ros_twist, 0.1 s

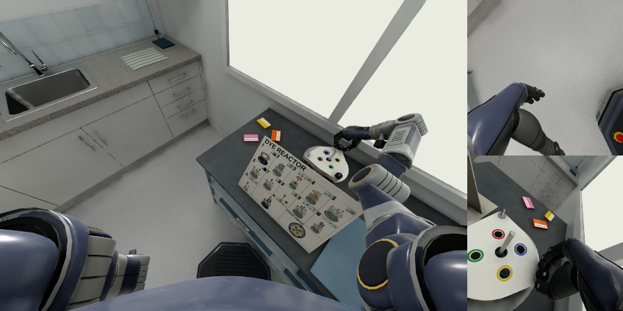R 580 -480 982, 0 0 -100, 73 68 0, 21, tips 15 28 125, 24 64 126, 6 65 126, -10 40 65, -21 39 59. L 29 467 594, -38 -44 -81, -38 -73 57, 96, tips 15 12 123, 21 -106 124, 4 -106 125, -13 -107 122, -28 -104 102. Base. Camera 105 2 1570, 57 2 -82, 4 -100 0

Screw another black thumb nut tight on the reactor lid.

right_twist: {linear: {x: 0.004, y: 0.000, z: -0.004}, angular: {x: 0.01, y: 0.01, z: -1.30}}
right_gripper: {position: 0.003}
right_thumb: {thumb_x: 0.014, thumb_y: 0.104, thumb_z: -0.038}
right_index: {index_x: -0.007, index_y: -0.051, index_z: -0.016}
right_middle: {middle_x: -0.005, middle_y: -0.045, middle_z: -0.019}
right_ring: {ring_x: 0.000, ring_y: 0.000, ring_z: -0.017}
right_little: {little_x: 0.004, little_y: -0.001, little_z: -0.017}
left_twist: {linear: {x: 0.000, y: 0.000, z: 0.000}, angular: {x: 0.00, y: 0.00, z: 0.00}}
left_gripper: {position: 0.096}
left_thumb: {thumb_x: 0.000, thumb_y: 0.000, thumb_z: 0.000}
left_index: {index_x: 0.000, index_y: 0.000, index_z: 0.000}
left_middle: {middle_x: 0.000, middle_y: 0.000, middle_z: 0.000}
left_ring: {ring_x: 0.000, ring_y: 0.000, ring_z: 0.000}
left_little: {little_x: 0.000, little_y: 0.000, little_z: 0.000}
cmd_vel: {linear: {x: 0.000, y: 0.000}, angular: {z: 0.00}}
